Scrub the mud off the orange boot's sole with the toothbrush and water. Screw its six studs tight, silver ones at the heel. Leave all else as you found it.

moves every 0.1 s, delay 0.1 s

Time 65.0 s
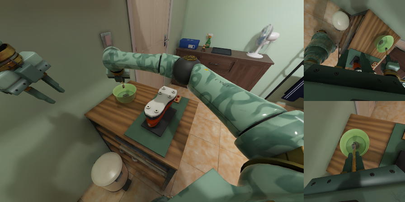C542 R453581385487582556599509510009e528538331 L418556319511597524521474594036e382537248 E474543

R530466464495499511500 L540501533
R526471456492499517500 L543501536
R517477450490498523500 L542500536
R502487448488497530500 L541501535e544499531
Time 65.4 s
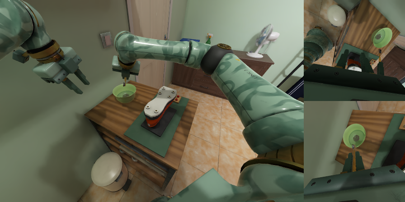C542 R464566366464580548593536510009e556531335 L437557335511597523521475594036e400535266 E474543

R489498450487496533500 L539501532
R484503461489497528500 L531501526
R485504473492497521500 L521500518
R490502485495498512500 L510499509
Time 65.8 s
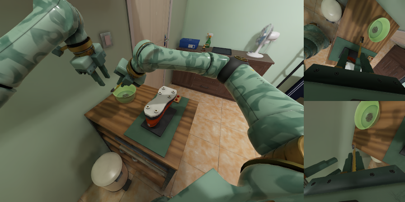C542 R459566349433566534571570505009e568542334 L450557346511597523522475594036e415534274 E474543

hold
hold
hold
hold
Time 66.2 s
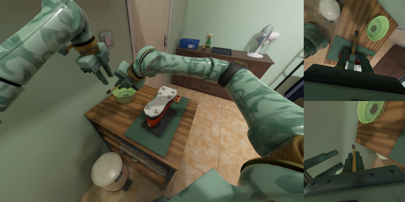C542 R458566348430564532568573504009e569543334 L451557347511597524521475594036e417534275 E474543

L502515503499499501500
L504530507498498500500
L505533508
L503526506500499500500
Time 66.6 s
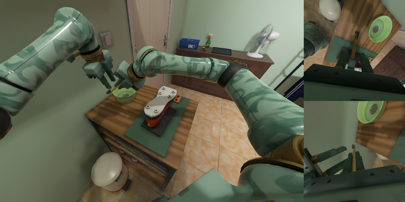C542 R458566348430564532569573504009e568543334 L452567350511597522520476595036e419539276 E474543

L502514502
L501504500
hold
hold
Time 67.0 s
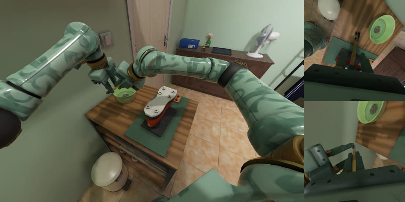C542 R458566348430564532568573504009e568543334 L452571351510597522519476595036e419541276 E474543

L500499499500500500464
hold
hold
L500499500
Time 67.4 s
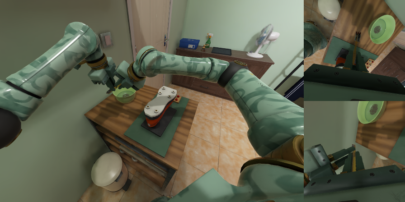C542 R459566348430564532568573504009e568543334 L452571351510597522519476595011e419541276 E474543

hold
hold
R500500498500500500523
hold
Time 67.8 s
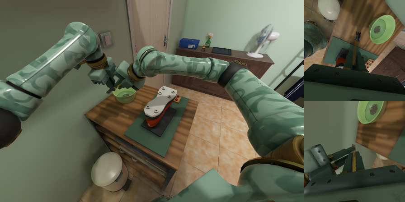C542 R458566348430564533568573504009e568543334 L452571351510597522519476595011e419541276 E474543

hold
R500499499
R507493496
R519482490
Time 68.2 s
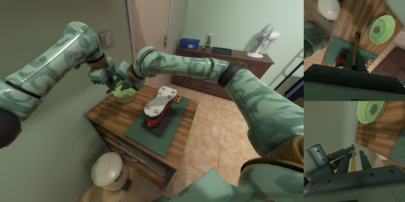C542 R460566348430564532569573504032e570543334 L453571351510597522519476595011e419541276 E474543

R532471485
R541464482499501499500
R551468486494507496500
R560481496486518491500
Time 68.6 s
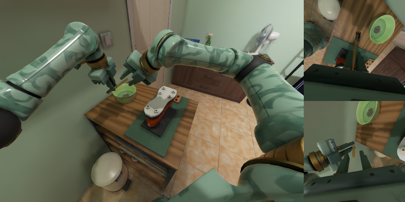C542 R477553342433566533570571498032e584534329 L452571351510597522519476595011e419541276 E474543

R566495504479527486500 L490500497500502506500
R570505509475532484500 L471500493501505517500
R569515510474533483500 L454504489502508528500
R567523509475532483500 L441512487502510536500
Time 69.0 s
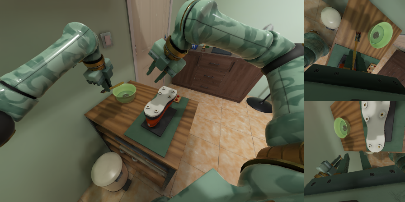C542 R505554345464588530571547447032e594527323 L441571348489597524531480593011e415540275 E474543

R564530508476531484500 L442525490502510536500
R560534507477530485500 L456540497501508528500
R552532505480526486500 L472552504501505519500
R540525504485519489500 L484558509501503511500
